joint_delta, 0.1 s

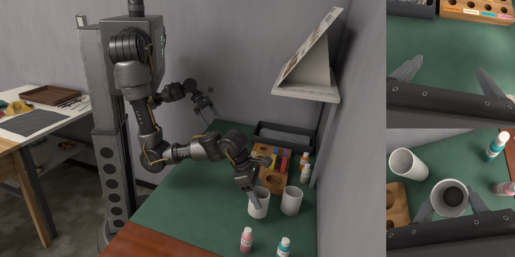R joints 7 4 20 111 18 -90 -15, 500 -456 99, 46 -19 -87, -38 -92 0, 61. L joints -13 2 -35 136 40 -81 -41, 374 87 123, 55 -35 -75, -53 -85 0, 110. Torso joints 798. Base. Camera 287 -1082 668, -1 89 -45, 100 1 1

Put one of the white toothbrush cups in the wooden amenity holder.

R476537407528512485592495 L500500500500501500499500
